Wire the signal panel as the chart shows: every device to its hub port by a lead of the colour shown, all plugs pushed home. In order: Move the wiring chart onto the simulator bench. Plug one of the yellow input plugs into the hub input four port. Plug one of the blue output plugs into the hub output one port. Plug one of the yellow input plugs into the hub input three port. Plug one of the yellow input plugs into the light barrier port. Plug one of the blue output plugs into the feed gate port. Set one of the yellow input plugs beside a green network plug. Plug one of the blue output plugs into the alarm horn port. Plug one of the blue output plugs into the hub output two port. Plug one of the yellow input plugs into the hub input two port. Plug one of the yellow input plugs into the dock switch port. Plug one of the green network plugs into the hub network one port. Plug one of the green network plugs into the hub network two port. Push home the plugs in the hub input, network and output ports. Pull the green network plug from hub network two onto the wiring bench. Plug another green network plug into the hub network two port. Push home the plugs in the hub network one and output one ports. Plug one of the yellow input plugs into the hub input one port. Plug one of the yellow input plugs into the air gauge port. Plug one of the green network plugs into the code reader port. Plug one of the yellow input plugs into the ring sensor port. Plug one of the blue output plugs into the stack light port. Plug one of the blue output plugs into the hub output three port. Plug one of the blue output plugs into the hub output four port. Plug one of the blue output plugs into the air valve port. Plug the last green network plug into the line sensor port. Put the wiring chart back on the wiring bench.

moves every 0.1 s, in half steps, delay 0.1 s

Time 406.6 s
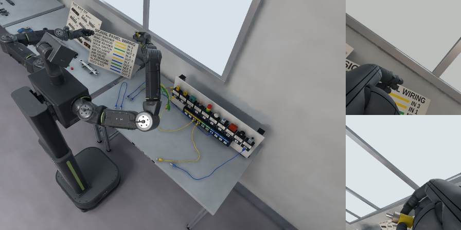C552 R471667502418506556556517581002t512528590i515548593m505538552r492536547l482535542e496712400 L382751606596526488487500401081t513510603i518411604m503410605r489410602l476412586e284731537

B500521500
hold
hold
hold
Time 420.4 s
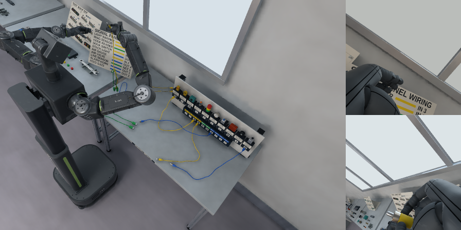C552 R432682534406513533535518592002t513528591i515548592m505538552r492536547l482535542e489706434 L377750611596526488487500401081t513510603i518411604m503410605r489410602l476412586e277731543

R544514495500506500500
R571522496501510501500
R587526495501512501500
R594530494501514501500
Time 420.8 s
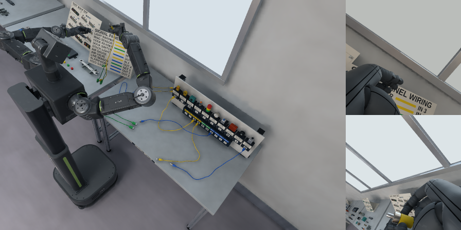C552 R437684534407513535537518591002t512528591i516548592m505538552r492536547l482535542e490708432 L377750611596526488487500401081t513510603i518411604m503410605r489410602l476412586e277731543

R595530496501514501500
R594530497501514501500
R594530497501512501500
R592530498501512501500
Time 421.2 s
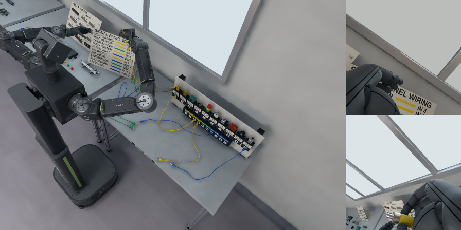C552 R451688534410512541543518588002t512528591i516548592m505538552r492536547l482535542e492714428 L377750611596526488487500401081t513510603i518411604m503410605r489410602l476412586e277731543

R594530497501514501500e505528479
R594530497501514501500e504524480
R592530495501514501500
R592530495503514503500
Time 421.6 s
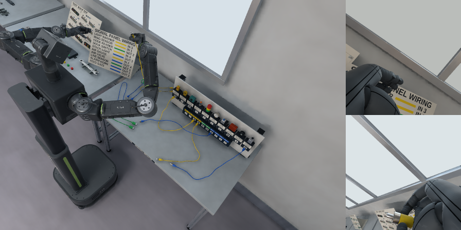C552 R466693534413511547549518586002t512528591i516548592m505538552r492536547l482535542e493719425 L377750611596526488487500401081t513510603i518411604m503410605r489410602l476412586e277731543

R591530497503514503500
R585528496501512501500
R572522497503510500500
R550516496501508499500
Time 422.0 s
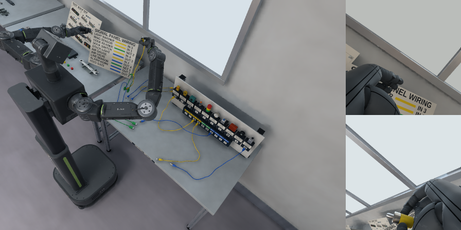C552 R480697534416509553554518582002t512528591i516548592m505538552r492536547l482535542e494723423 L377750611596526488487500401081t513510603i518411604m503410605r489410602l476412586e277731543

R527508497
hold
hold
hold
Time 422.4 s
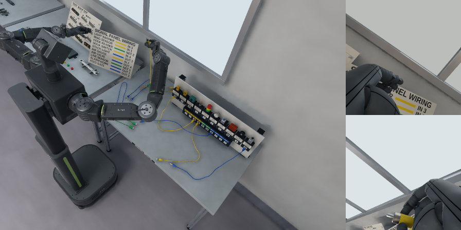C552 R486700534418509556557517581002t512528591i516548592m505538552r492536547l482535542e494724423 L377750610596526488487500401081t513510603i518411604m503410605r489410602l476412586e277731543

hold
hold
hold
R497498497
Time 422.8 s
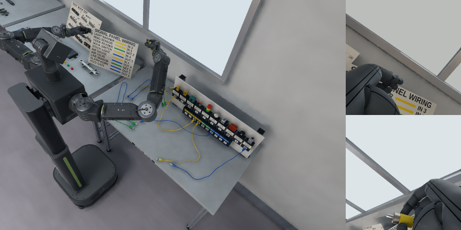C552 R486700534418509556557517580002t512528591i516548592m505538552r492536547l482535542e494724423 L377750611596526488487500401081t513510603i518411604m503410605r489410602l476412586e277731543

hold
hold
hold
hold
